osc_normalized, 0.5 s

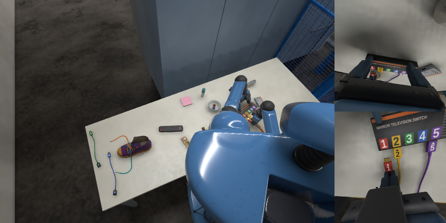R 496 -13 31, 0 0 -100, 87 -50 0, 6. L 609 75 32, -24 -41 -88, 87 -50 0, 93. Base. Camera -247 300 1250, 44 21 -87, 36 -93 -4

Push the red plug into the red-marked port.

[0.011, -0.008, -0.004, 0.000, 0.000, 0.000, 1.00, 0.000, 0.000, 0.000, 0.000, 0.000, 0.000, -1.00, 0.000, 0.000, 0.000]
